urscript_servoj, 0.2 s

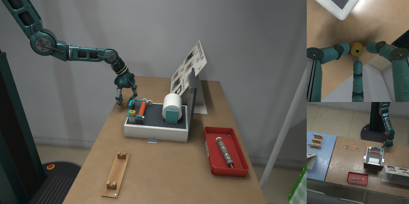R joints -28 13 67 -12 -46 -159, 449 183 813, -8 -2 -100, -97 -22 8, 35, tips 0 -25 153, 22 13 152, -22 13 152. Torso joints 819. Base. Camera 712 -728 1353, -11 86 -50, 99 14 2
servoj([-0.4931, 0.2240, 1.1741, -0.2099, -0.8100, -2.7729])
rq_move(195)
set_thumb([0.000, -0.025, 0.153])
set_index([0.022, 0.013, 0.152])
set_middle([-0.022, 0.013, 0.152])
set_torso([0.819])
set_base([0.000, 0.000, 0.0000])

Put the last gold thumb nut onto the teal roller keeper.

servoj([-0.4933, 0.2349, 1.1177, -0.2207, -0.7643, -2.7572])
set_thumb([0.000, -0.025, 0.152])
set_index([0.023, 0.013, 0.152])
set_middle([-0.022, 0.013, 0.153])
set_base([0.000, 0.000, 0.0003])
